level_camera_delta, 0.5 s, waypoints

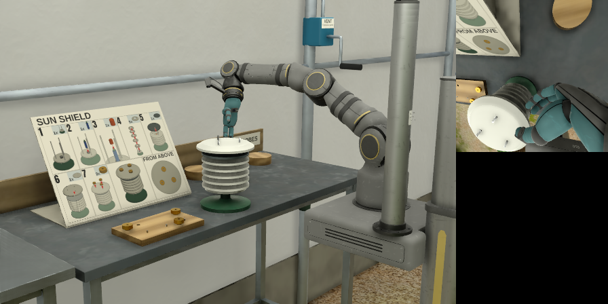R 1 312 1699, -1 22 -97, 0 97 22, 33, tips 13 17 105, 20 62 105, 5 62 105. Base. Camera 1355, 0 22 98, 100 0 0

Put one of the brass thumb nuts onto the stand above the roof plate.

R500484506500500500501t499499500i500502500m500498499 B500500500
